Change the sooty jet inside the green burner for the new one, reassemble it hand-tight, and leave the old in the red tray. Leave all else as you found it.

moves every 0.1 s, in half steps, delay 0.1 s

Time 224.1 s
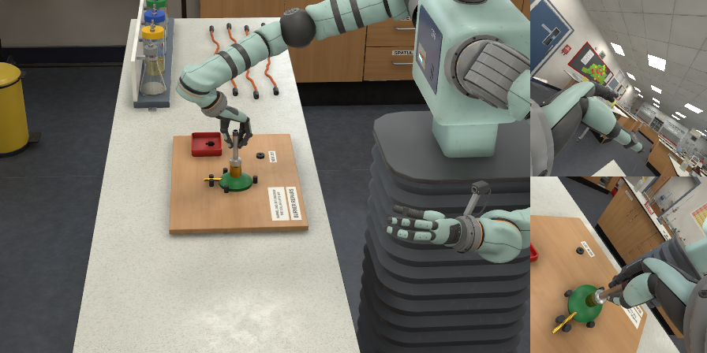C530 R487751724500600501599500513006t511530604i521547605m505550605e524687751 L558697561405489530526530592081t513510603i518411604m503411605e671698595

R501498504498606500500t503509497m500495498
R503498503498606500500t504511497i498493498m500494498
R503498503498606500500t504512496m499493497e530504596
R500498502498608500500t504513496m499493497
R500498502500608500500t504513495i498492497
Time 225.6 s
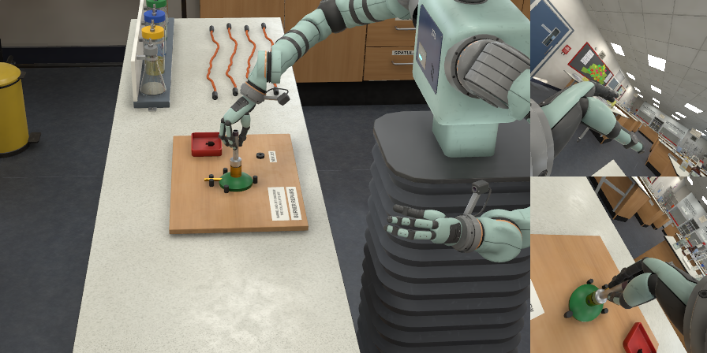C530 R488752724501600499404501474005t512530604i521547606m505549605e550698793 L558697561405489530526530592081t513510603i518411604m503411605e671698595

R498496500502610501500
R498498499502610501500
R498496499504608501500
R500496500504598501500
R500496498504580501500e520564380
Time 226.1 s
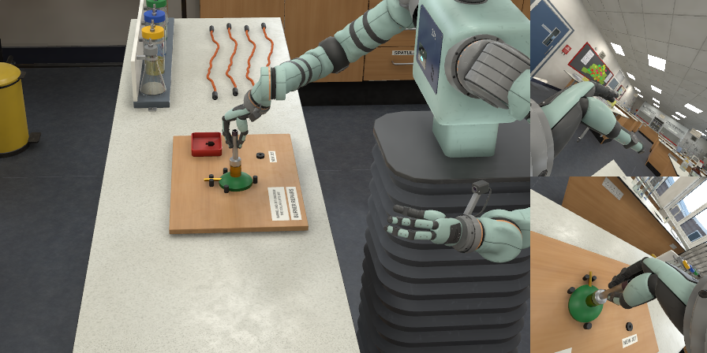C530 R487752724500600498427501568005t512530604i521547606m505549605e549718768 L558697561405489530525530592081t513510603i518411604m503411605e671698595

R500496500504556501500t503507498i498496499m500497499
R502498501504526501500t500501500i500499500m500499500
Rt500499500i500501500m500501500
R500496502502500500500t500499500i500502500m500502500
Rt500498500i500502500m500502500
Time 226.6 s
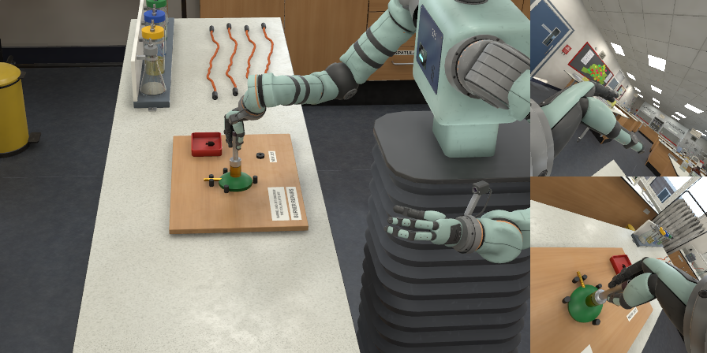C530 R487752724500600500447500585008t511528604i521548606m505550605e552724755 L558697561405489530525530592081t513510603i518411604m503411605e671698595

R500498502500500500500t500498500i500503500m500503500
Rt501496500i500504500
Rt501498500i500504500
Ri499504500
hold
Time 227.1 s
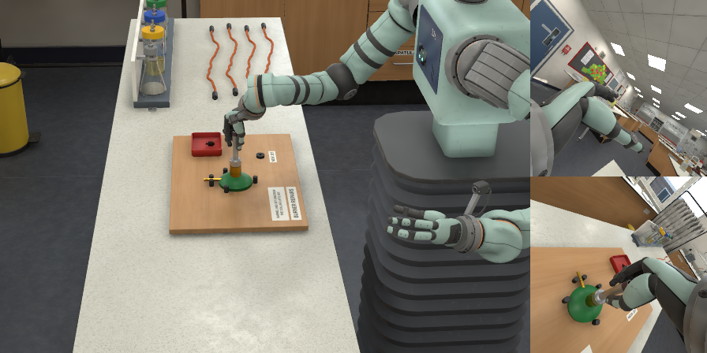C530 R487752724500600500447500585016t512525604i521553606m505553605e552724755 L558697561405489530525530592081t513510603i518411604m503411605e671698595

Rm501501500
Ri500500499
hold
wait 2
R500496502500474500500t501497500i500503500m500503500e505496528
R500498502500442500500
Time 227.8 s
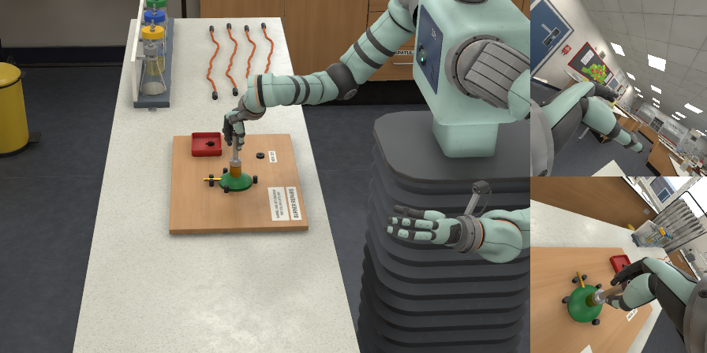C530 R487752724500600500444500583017t512525604i520554605m506554605e552724755 L558697561405489530525530592081t513510603i518411604m503411605e671698595

R501498504500418500500
R501498506500400498500
R501498506498392499500t500499500
R501498504498392499500
R500498502498392499500
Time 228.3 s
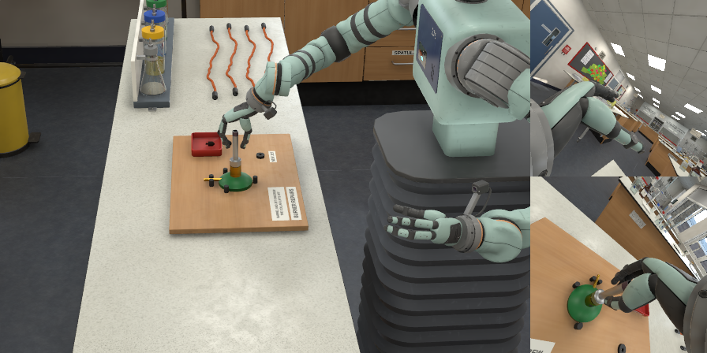C530 R488752724500600501401500511022t513522604i520557605m506557605e551710782 L558697561405489530525530592081t513510603i518411604m503411605e671697595

R500496502498392499500
R500496502498394499500
R499496502498396499500
R495496505498398499500
R493496506498398499500
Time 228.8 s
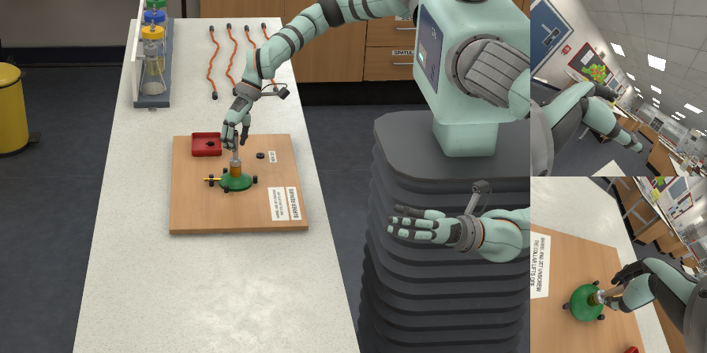C530 R488752725500600501447501415023t513522604i520557605m506557605e547689796 L558697561405489530525530592081t513510603i518411604m503411605e671697595

R494494501498398499500
R497494497498394500500
R500496498498392500500
R501496498500392498500
R500496498500392500500
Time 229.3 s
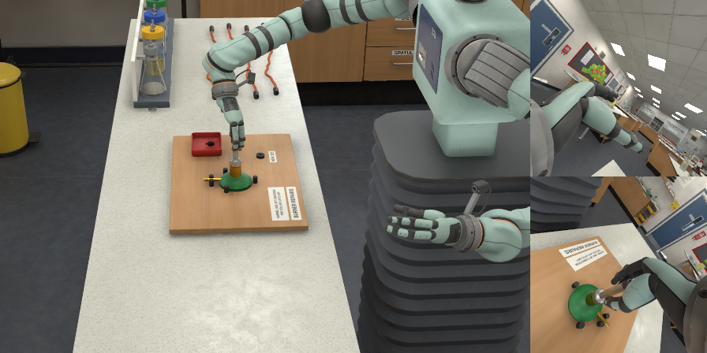C530 R487752725500600499544499410023t513522604i520557605m506557605e535691780 L558697561405489530525530592081t513510603i518411604m503411605e671697595

R500498498502392500500
R500498500502392501500
R500496500502390501500
R502496501504392501500
R502496501504394501500t500502500m500498500e485486440
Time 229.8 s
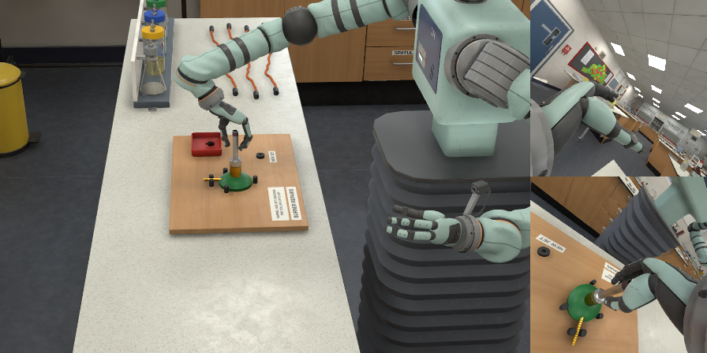C530 R487752724500600499600500492023t513522604i520557605m506557605e525688754 L558697561405489530525530592081t513510603i518411604m503411605e671697595

R500496502502406501500t500505500i500496500m500495500
R500496502502424501500m500495500
R500498502502456501500t500505500i500496500m500494500
Rt500504500i500496500m500494500
R501498504500498500500t500504500i500496500m500494500
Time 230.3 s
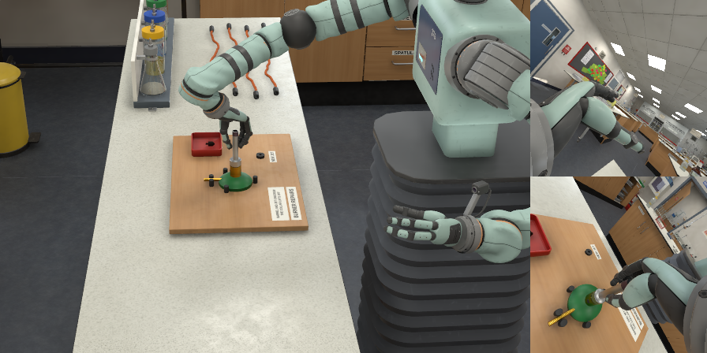C530 R487752724500600500588500547011t513527605i520552605m506551606e524687749 L558697561405489530526530592081t513510603i518411604m503411605e671698595

Rt500504500i500496500m500499499
Rt499500500i500496500
R500498502500502500500
R500498502500522500500t500506498i499499499m499495498
R500498502500550500500t501511497i499497499m499493498
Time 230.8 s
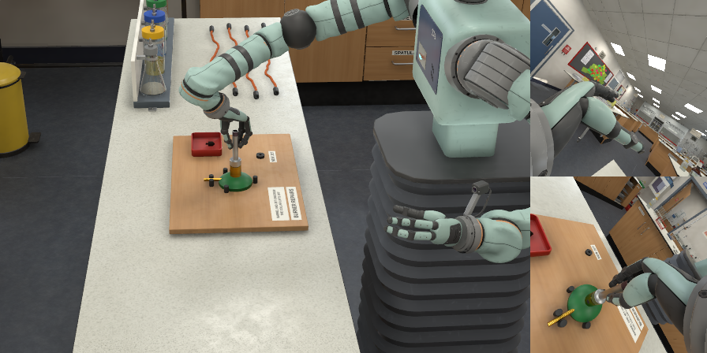C530 R487752724500600500591500541008t512528605i521549605m506550605e524687750 L558697561405489530526530592081t513510603i518411604m503411605e671698595

R500498502500576500500m499493498
R501498504500596500500t502510497i499496499
R501498504500606500500
R503498503500608500500t502511496i498495498m500494498
R503498503498608500500t503512496i498494498
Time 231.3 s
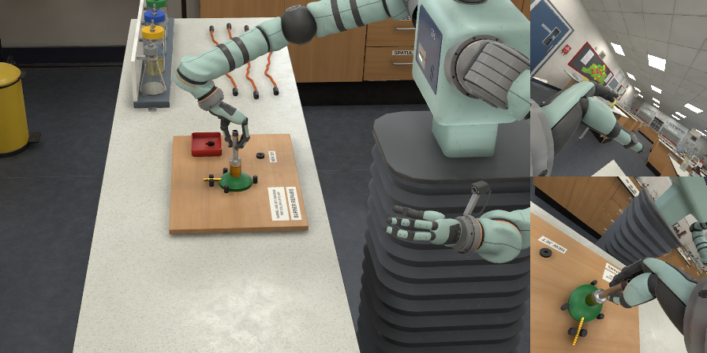C530 R487752724500600501589500454006t512530604i520549605m505548605e527688763 L558697561405489530526530592081t513510603i518411604m503411605e671697595

R503498503498606500500t503513495m500493497e542506603
R503498503500608500500
R502498501500608500500
R502498501499608502500
R503498503499608502500
